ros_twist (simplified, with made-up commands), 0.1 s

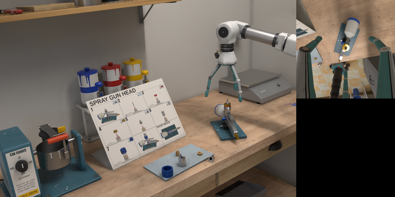R 647 -398 1071, 0 0 -100, -77 -64 0, 175, tips 0 -95 200, 81 47 200, -81 47 200. Base. Camera -165 798 1569, 71 -62 -33, -68 -73 -8

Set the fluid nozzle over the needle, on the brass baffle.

twist: {linear: {x: 0.000, y: 0.000, z: 0.000}, angular: {x: 0.00, y: 0.00, z: 0.00}}
gripper: {position: 0.175}
thumb: {thumb_x: 0.000, thumb_y: 0.000, thumb_z: 0.000}
index: {index_x: 0.000, index_y: 0.000, index_z: 0.000}
middle: {middle_x: 0.000, middle_y: 0.000, middle_z: 0.000}
cmd_vel: {linear: {x: 0.000, y: 0.000}, angular: {z: 0.00}}
